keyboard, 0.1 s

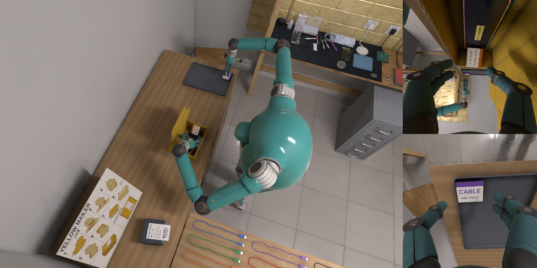R 248 1425 1284, -2 100 1, -32 0 -95, 86, tips 0 -52 145, 12 50 147, -12 51 147. L -1 1392 716, 28 67 68, -93 1 37, 60, tips 0 39 145, 12 -38 146, -12 -38 146. Base. Camera 1510, 3 88 47, 100 -4 0

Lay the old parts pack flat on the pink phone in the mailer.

L> d2 f10 w17
